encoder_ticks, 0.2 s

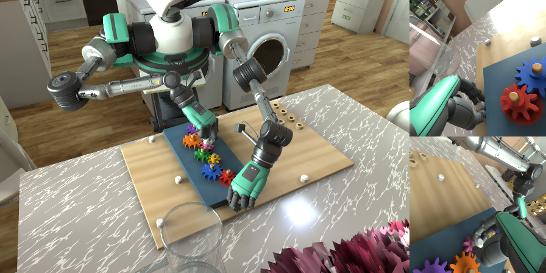R joints 93 37 -78 118 57 -67 42, 500 26 846, 4 4 -100, 76 65 6, 9, tips 10 34 123, 23 54 124, 0 61 124, -10 43 56, -22 42 51. L joints 90 2 -38 28 63 -71 -48, 736 54 800, 0 1 -100, -51 86 1, 17, tips 15 -29 124, 24 -61 126, 7 -61 126, -10 -40 66, -21 -39 60. Torso joints 136. Base. Camera 1172 -167 1447, -74 20 -65, 27 96 0
3107,2470,1160,3386,2701,1286,2528,9,10,34,123,23,54,124,0,61,124,-10,43,56,-22,42,51,3073,2074,1619,2361,2770,1244,1498,17,15,-29,124,24,-61,126,7,-61,126,-10,-40,66,-21,-39,60,136,0,0,2048

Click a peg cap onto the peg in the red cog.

3103,2470,1157,3380,2703,1286,2524,0,18,64,110,21,41,118,5,45,117,-10,43,55,-21,41,51,3081,2069,1621,2345,2772,1246,1491,1,16,-41,120,23,-57,124,6,-56,123,-10,-40,65,-21,-39,59,135,0,0,2048
